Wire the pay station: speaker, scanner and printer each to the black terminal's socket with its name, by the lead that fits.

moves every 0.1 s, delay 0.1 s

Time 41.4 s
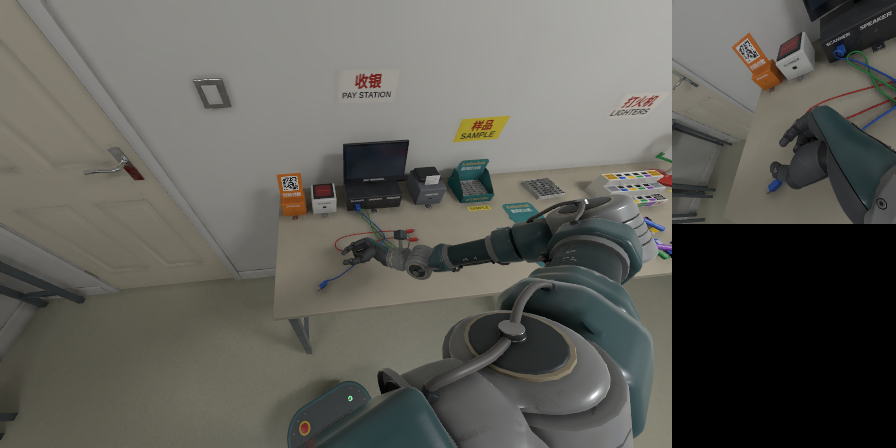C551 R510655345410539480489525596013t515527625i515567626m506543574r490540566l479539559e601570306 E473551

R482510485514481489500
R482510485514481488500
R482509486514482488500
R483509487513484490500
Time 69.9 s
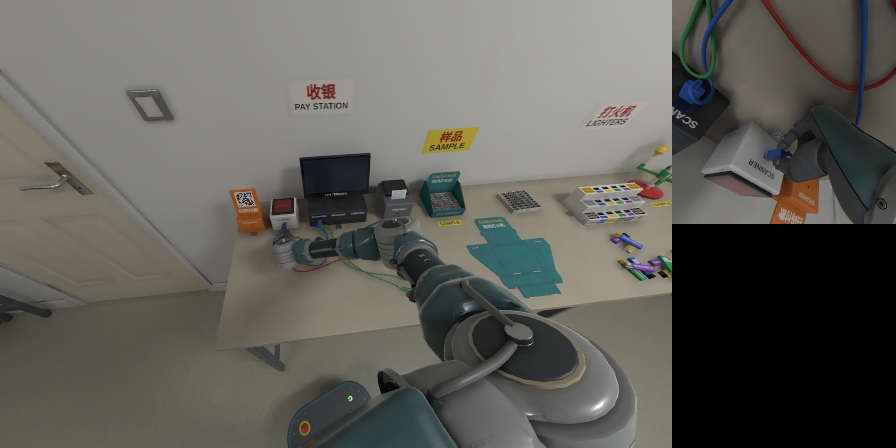C551 R454671385465509593498600490000t515537624i516557626m507544564r490541557l479541552e537603324 E473551

R501497510499500503500r500501499
R501497511500501503500
R501497512500501503500
hold
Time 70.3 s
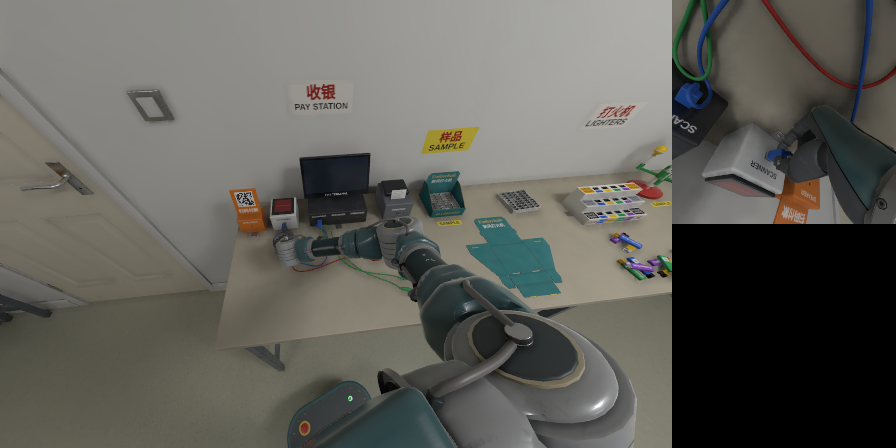C551 R454671386465509593494599488000t513537624i516557626m507545563r490542556l478542551e538603325 E473551

hold
hold
R502496513501501501500t507540477i509459474r500501500
R503496515t508542475i510457471
R503496517501502501500t509542474i510456470
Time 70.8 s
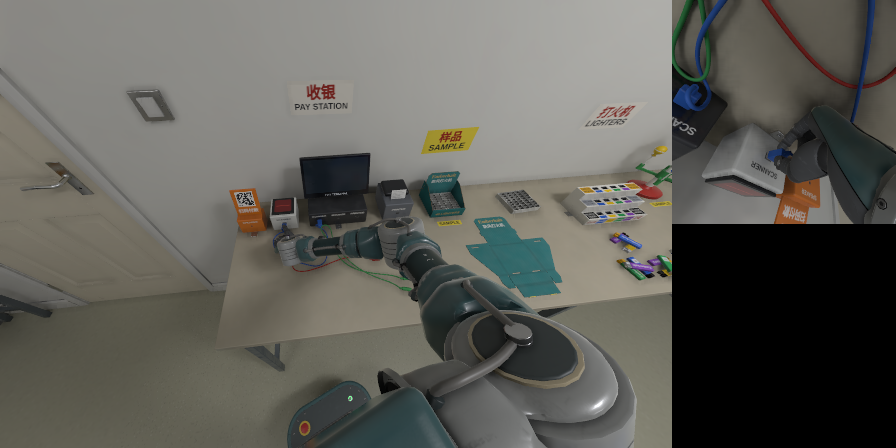C551 R454671386464509593492599487000t513538624i516558626m507545563r490542556l478542551e539603325 E473551

R502496517
R503497518501501500500
R504498519t510536478
hold
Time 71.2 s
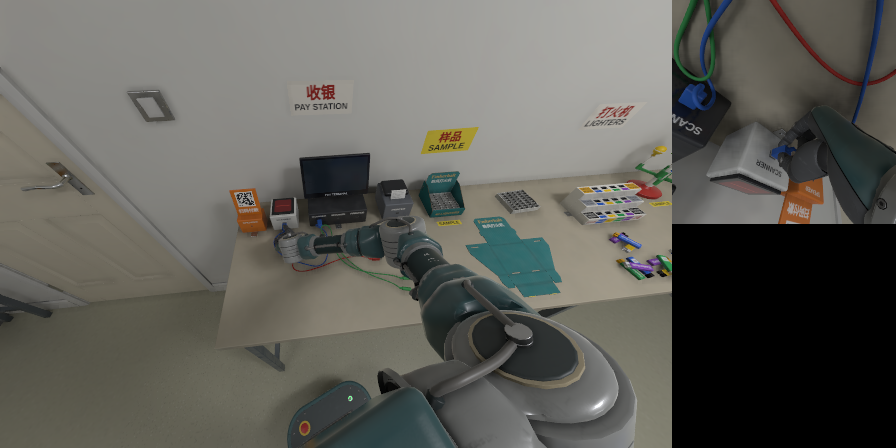C551 R455670388464509593490599487000t510544621i515563626m507545563r490543556l478542551e539603326 E473551

R504498517
R502498516
R500498516
R498499515
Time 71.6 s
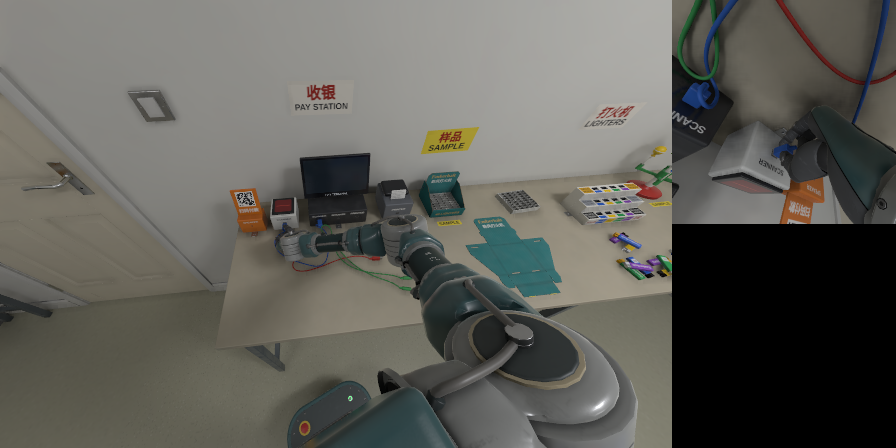C551 R455669389464509593490599486000t509546620i515565627m507545563r490543556l478542551e540602326 E473551

R498500515
R498501515
R498501508
R501500506
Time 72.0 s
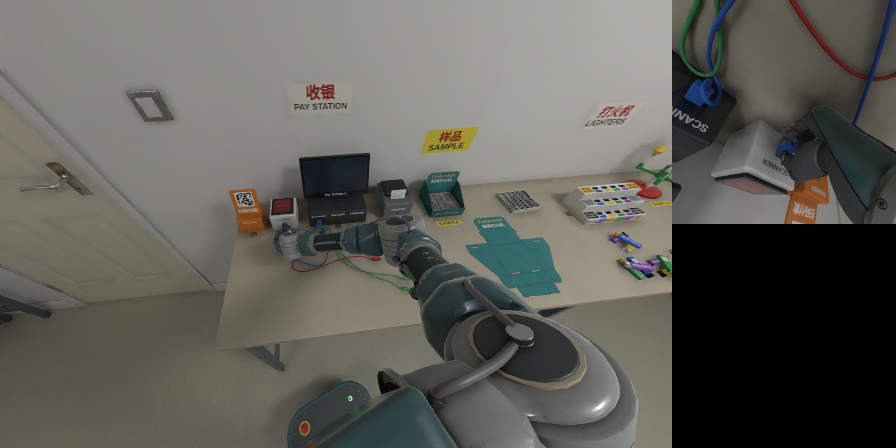C551 R455669390464509593490599487000t510546620i516565627m507545563r490543556l478542551e538602325 E473551

R502500506
hold
R502500506
hold
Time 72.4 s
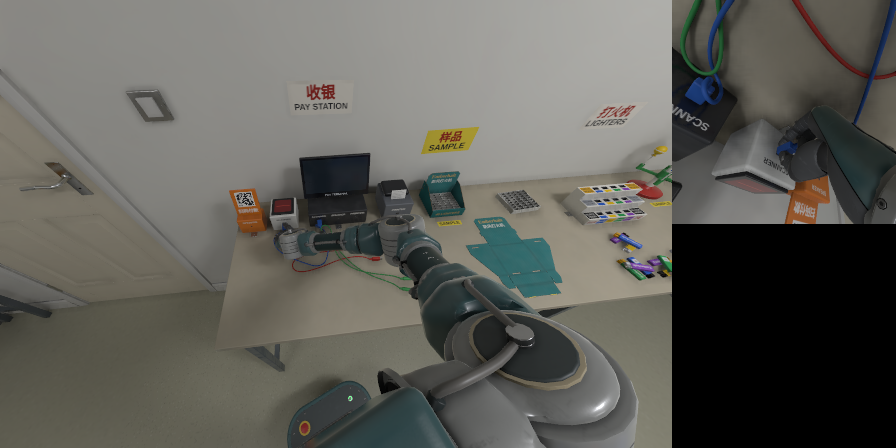C551 R455669390464509593490599487000t510546620i516565627m507545562r490543556l478542551e539602325 E473551

hold
R501500504502501498500t510527485i509453475r499500499
R501500502502501496500t508521490i507459481
R501500500503500494500t508518492i506463484
R500500498504500494500t507516493i505466486
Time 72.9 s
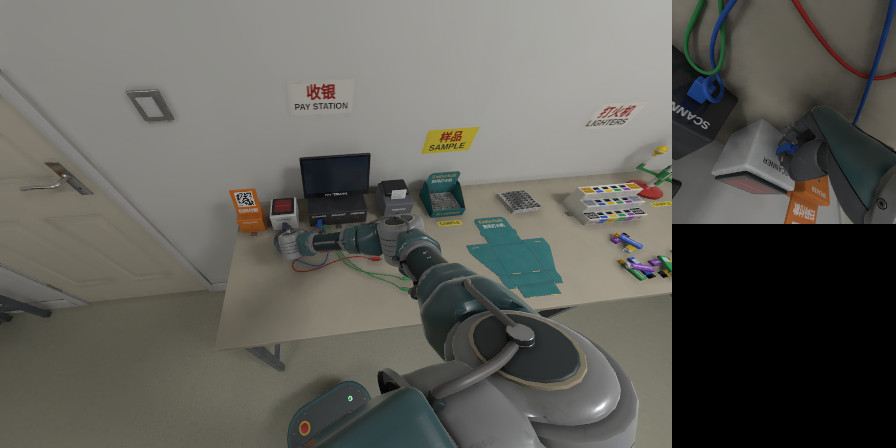C551 R455669390465509593494599488000t510544621i516563627m507545562r490543556l478542551e538602325 E473551

R500499497503500495500t507516494i505470488
R500499496502500496500t506516494i504472489
R500498497502500497500t506516494i504474490
R500498497t506516494
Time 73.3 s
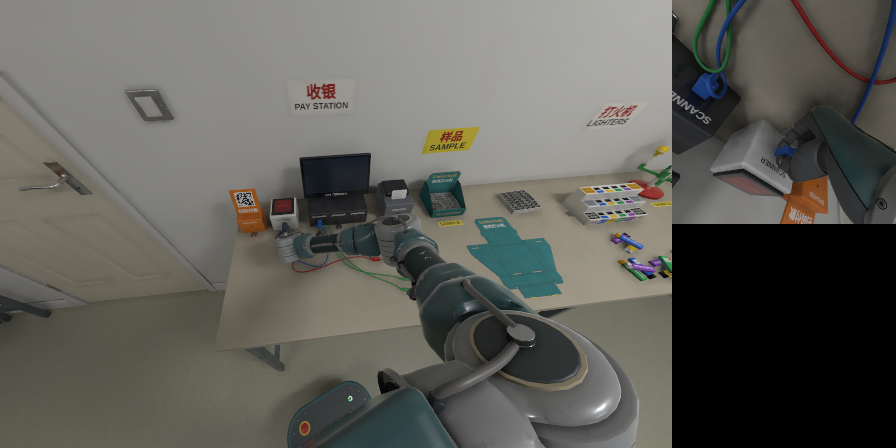C551 R455669388465509593500600491000t511540623i515561627m507545562r489543556l478542551e537602324 E473551

Ri505475490
Ri504476491
Rt505515495
R500499499
R500499501
R499499503
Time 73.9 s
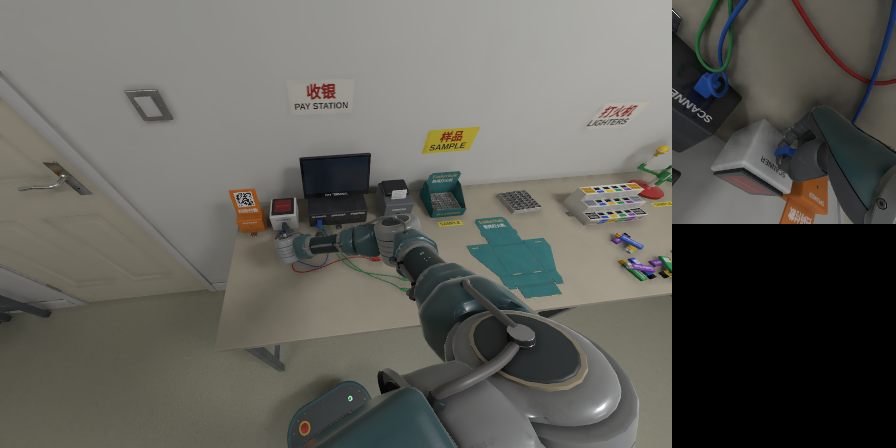C551 R455669388465508593501600492000t511540623i515561627m507545562r489543556l478542551e537602324 E473551

R499498505t505515495i504477492
R499498504t505509497i503483494m500500502r500499502l500500501
Rt504498500i501495497m500499507r501498507l500499503
R499498502t504490501i500503498m500499510r501498506l501497506
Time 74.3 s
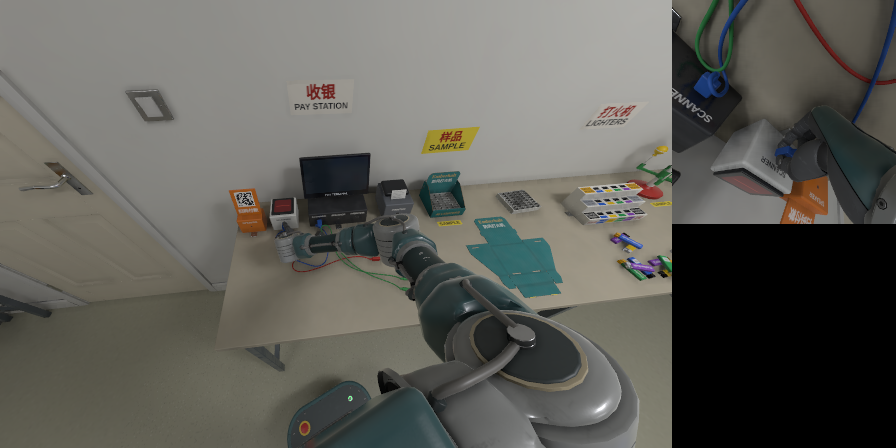C551 R455670389465509593501600491000t511539623i515561627m507545563r489542556l478542551e536602325 E473551

R500497501t503490501i499505499l501498507
R501497499t503489501m500500505r500500502
R502498498t502490501i499503500m499500503r500500502
R508499494t502492501i500501500m499500503e508497502
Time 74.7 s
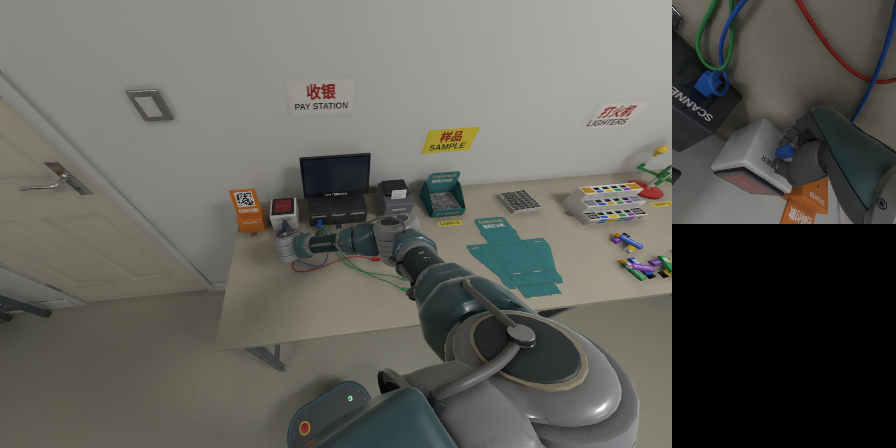C551 R455669389465508593501600492008t514532624i515565625m507543572r490540562l479539558e536602325 E473551

R515499488i500499500m499501503r500500502
R523497480t500501500m500500501r500500502
R528495475t499504500
R528488474m500500499
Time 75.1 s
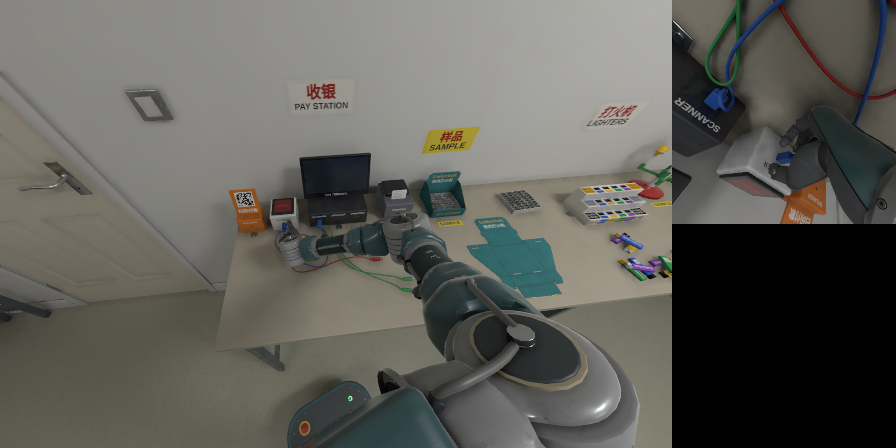C551 R461668384465508593501600491015t516525625i515566625m506544575r490540565l479539559e543601324 E473551

R524481475
R516471477
R508465480
R503469485
